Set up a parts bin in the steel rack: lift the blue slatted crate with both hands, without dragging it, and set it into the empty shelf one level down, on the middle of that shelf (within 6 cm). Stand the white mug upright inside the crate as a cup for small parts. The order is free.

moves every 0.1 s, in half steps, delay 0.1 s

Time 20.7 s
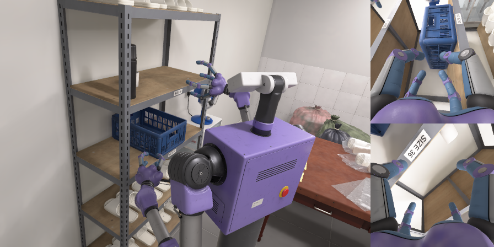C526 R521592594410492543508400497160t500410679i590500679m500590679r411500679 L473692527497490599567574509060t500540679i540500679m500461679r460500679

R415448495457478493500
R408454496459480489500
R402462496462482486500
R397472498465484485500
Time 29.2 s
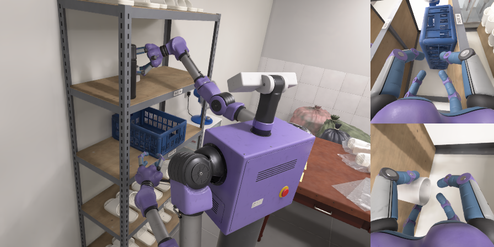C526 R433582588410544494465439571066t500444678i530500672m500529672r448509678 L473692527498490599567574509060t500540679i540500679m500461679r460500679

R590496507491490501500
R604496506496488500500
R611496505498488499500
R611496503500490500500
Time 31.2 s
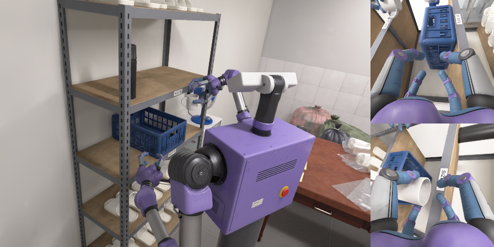C526 R520621602412539474455443568065t500444678i529500671m500528671r447508678 L473692527498490599567574509060t500540679i540500679m500461679r460500679

R498590551493504521500
R478576554492504529500
R451550555491506531500
R428528554492508529500
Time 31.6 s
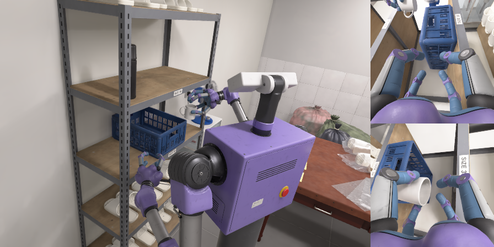C526 R519640612406524474465439571065t500444678i529500671m500528671r447508678 L473692527498490599567574509060t500540679i540500679m500461679r460500679

R408518544495508517500
R401522535498508504500
R398528522504510491500
R398534511505514483500
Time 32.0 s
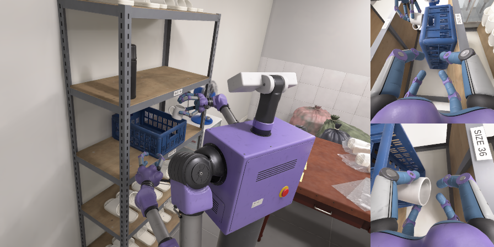C526 R502646622403510478477438575065t500444678i528500671m500528671r447508678 L473692527497490599567574509060t500540679i540500679m500461679r460500679

R396534500504518476500
R395534491503522471500
R395532487502526475500
R399536488501530481500
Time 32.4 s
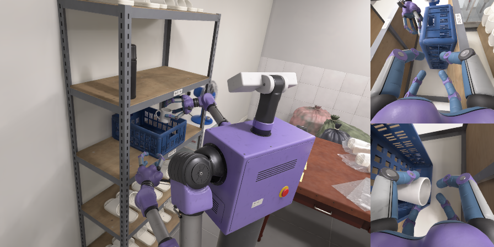C526 R480655624404526489475440576065t500444678i528500671m500528671r447508678 L473692527497490599567574509060t500540679i540500679m500461679r460500679

R407548500500534485500
R417558513499536487500
R429562525498536488500
R441560532498536488500
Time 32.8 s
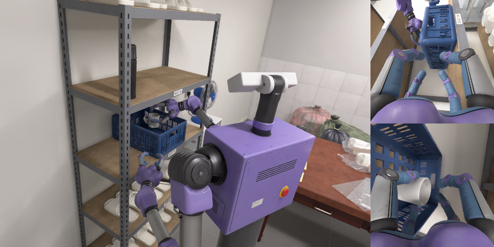C526 R460667625408537511486442580065t500444678i528500671m500528671r447508678 L473692527497490599567574509060t500540679i540500679m500461679r460500679

R453554535496536488500
R462546530495534485500
R472534521495530485500
R482526512494522489500
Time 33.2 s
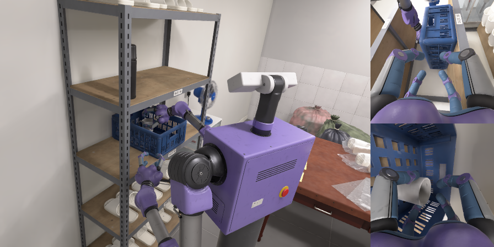C526 R450681633417546531501445583065t500444678i528500671m500528671r447508678 L473692527497490599567574509060t500540679i540500679m500461679r460500679

R491524505496514494500
R497522501
R501518498
R505512498
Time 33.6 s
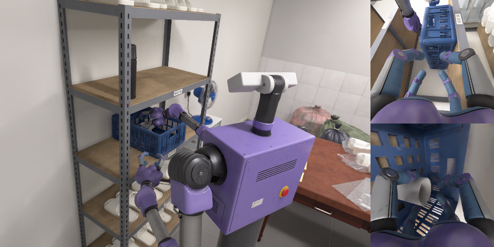C526 R448687634423551538507447584065t500444678i528500671m500528671r447508678 L473692527497490599567574509060t500540679i540500679m500461679r460500679

R508508497
R509506495
R508508497
R506508496
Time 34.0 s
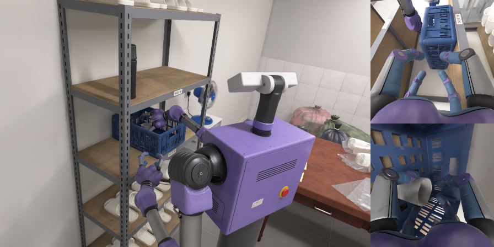C526 R449689634423551539507447584064t500444678i528500671m500528671r447508678 L473692527498490599567574509060t500540679i540500679m500461679r460500679

R503508497
hold
hold
Rt500510498r512492498
Rt500499500r500500501
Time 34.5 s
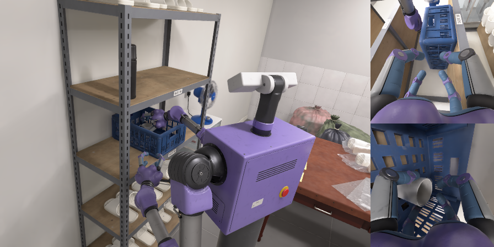C526 R450689633423551539507447584064t500444678i528500671m500528671r447508678 L473692527498490599567574509060t500540679i540500679m500461679r460500679

Rt500498500i502500500m500502500r498499500
Rt500496500i505500501m500505501r495498500
Rt500490500i520500504m500520504r488496500
Rt500475500i538500507m500538507r474495500
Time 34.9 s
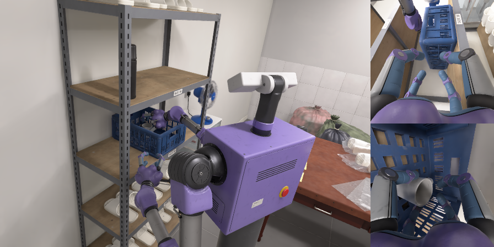C526 R450690633423551539507447584068t500442678i530500671m500530671r446510678 L473692527498490599567574509060t500540679i540500679m500461679r460500679

Rt500478500i538500506m500539506r475492500
Rt500490500i528500503m500529503r487494500
Rt500502500i515500501m500515501r498495500
Rm500507500
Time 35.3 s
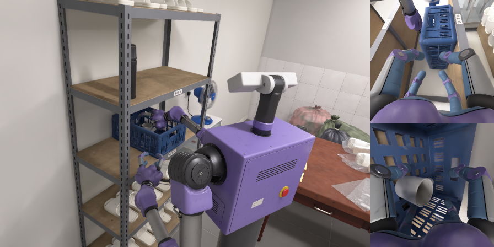C526 R450690633423551539507447584130t500419679i569500679m500569679r421502678 L473692527498490599567574509060t500540679i540500679m500461679r460500679

R499498502i504500500
R497498501
R497498501m500501500
hold
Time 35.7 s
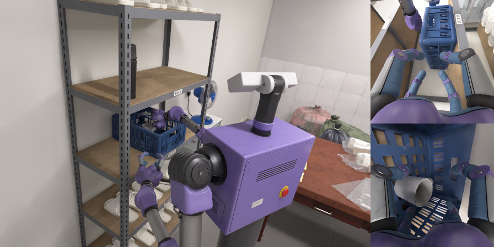C526 R450690634423551539507447584133t500423679i576500679m500575679r423500679 L473692527498490599567574509060t500540679i540500679m500461679r460500679

R499498502
hold
R499498502
R500498500
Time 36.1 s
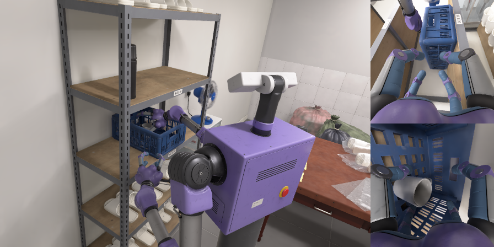C526 R450690634423551539507447584133t500423679i576500679m500576679r423500679 L473692527498490599567574509060t500540679i540500679m500461679r460500679

R497496501
hold
R497496501
R499496502
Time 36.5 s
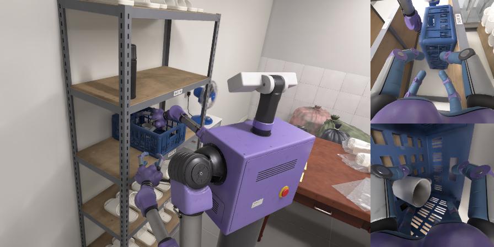C526 R449689634423551539507447584133t500423679i576500679m500576679r423500679 L473692527498490599567574509060t500540679i540500679m500461679r460500679

R499494502
R499496502
R497496501
hold
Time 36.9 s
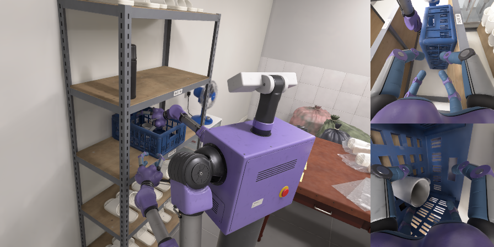C526 R449688634423551539507447584133t500423679i576500679m500576679r423500679 L473692527498490599567574509060t500540679i540500679m500461679r460500679

hold
hold
R511498494498498499500
R525492487497496497500
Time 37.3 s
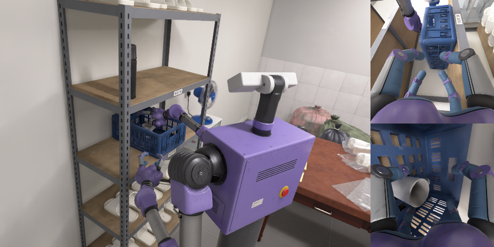C526 R449688634423552538507447584133t500423679i576500679m500576679r423500679 L473692527498490599567574509060t500540679i540500679m500461679r460500679

R542482478498494499500
R554468470501492503500
R555444467507494509500
R550422469515496517500
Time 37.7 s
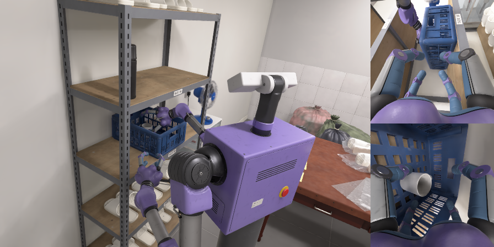C526 R460680628421549536504446584133t500423679i576500679m500576679r423500679 L473692527498490599567574509060t500540679i540500679m500461679r460500679

R544416473522496520500
R542420478526496522500
R543426481529498523500
R546432484531498524500
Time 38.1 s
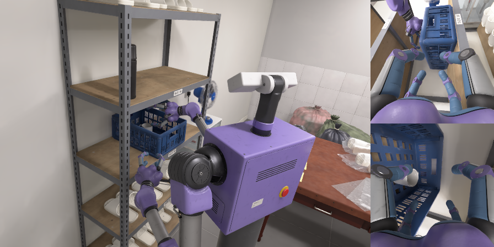C526 R468664623415533540510435575133t500423679i576500679m500576679r423500679 L473692527498490599567574509060t500540679i540500679m500461679r460500679

R552442489531500524500
R562450491529502523500
R580466484523498518500
R596476473515494515500
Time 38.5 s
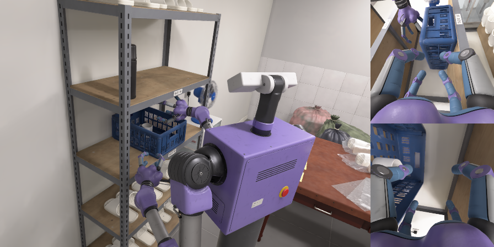C526 R483651620411508545522422558133t500423679i576500679m500576679r423500679 L473692527498490599567574509060t500540679i540500679m500461679r460500679

R604488463508490508500
R604494459502488501500
R604496463498488495500
R606496470496490490500
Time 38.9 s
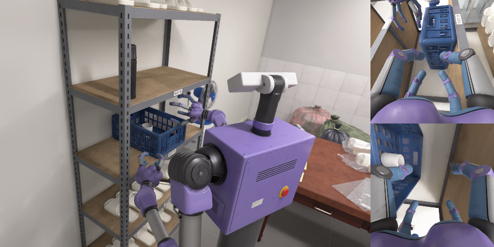C526 R502649613408505540521421558133t500423679i576500679m500576679r423500679 L473692527498490599567574509060t500540679i540500679m500461679r460500679

R602494489490492483500
R597494506483496478500
R586494518479498478500
R573494522478500484500
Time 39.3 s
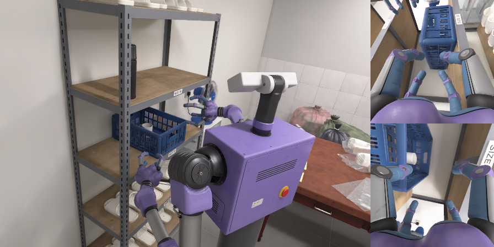C526 R523649611409521535508425565133t500423679i576500679m500576679r423500679 L473692527498490599567574509060t500540679i540500679m500461679r460500679

R552494520482502490500
R534496512488502493500
R517498507493502497500
hold
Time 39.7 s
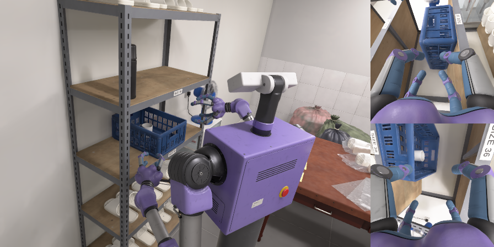C526 R534648614411531533504433574133t500423679i576500679m500576679r423500679 L473692527498490599567574509060t500540679i540500679m500461679r460500679

R502500501500500500500
R500500500
hold
hold
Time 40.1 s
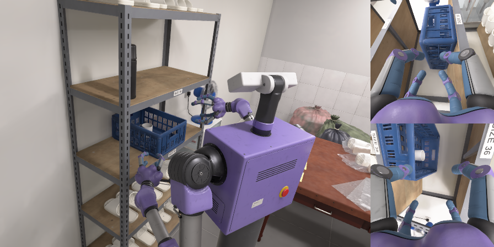C526 R534648614411531533504433574133t500423679i576500679m500576679r423500679 L473692527498490599567574509060t500540679i540500679m500461679r460500679

hold
hold
hold
hold
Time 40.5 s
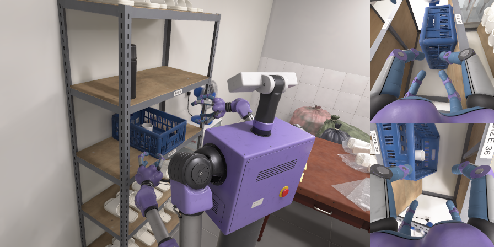C526 R534648614411531533504433574133t500423679i576500679m500576679r423500679 L473692527498490599567574509060t500540679i540500679m500461679r460500679

done
